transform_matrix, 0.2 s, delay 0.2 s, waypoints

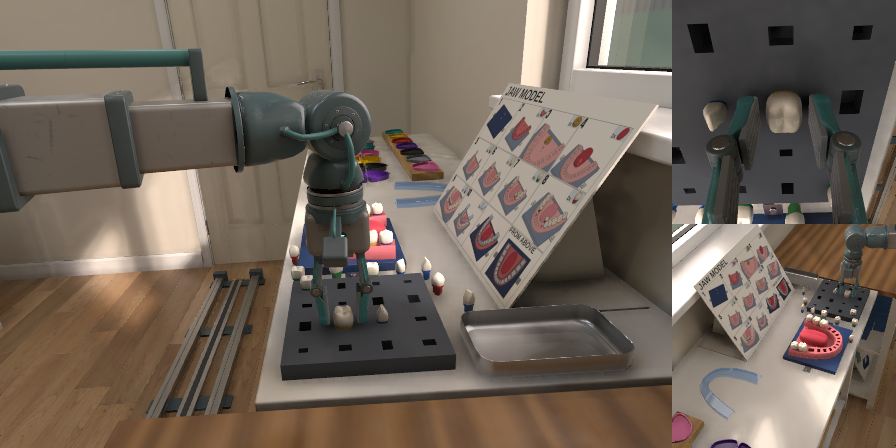R 245 -569 43, -1 0 -100, -1 100 0, 35. Base. Camera -227 -573 338, 93 1 -36, -1 -100 -6
matrix: -1.000 -0.009 -0.007 0.245 -0.009 1.000 0.001 -0.569 0.007 0.001 -1.000 0.043; gripper: 0.035
base: 0.000 0.000 0.000

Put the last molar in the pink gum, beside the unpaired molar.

matrix: -1.000 -0.013 -0.004 0.244 -0.013 1.000 -0.001 -0.569 0.004 -0.001 -1.000 0.044; gripper: 0.000
